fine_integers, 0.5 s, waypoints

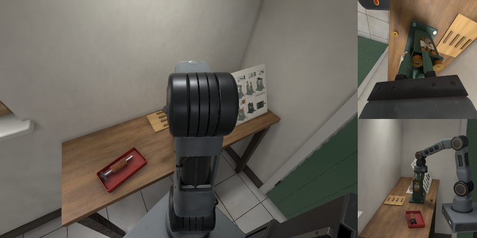R 326 -257 966, -1 0 -100, 98 22 -1, 24. Base. Head -45 46. Camera -3 109 1443, 49 -49 -72, -71 -70 0
32597,-25672,96551,-19641,-24471,78,2380,0,0,0,-7897,8006

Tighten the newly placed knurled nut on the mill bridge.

32604,-25678,96548,-29138,-11592,38,18,-2,1,-1,-7892,8005
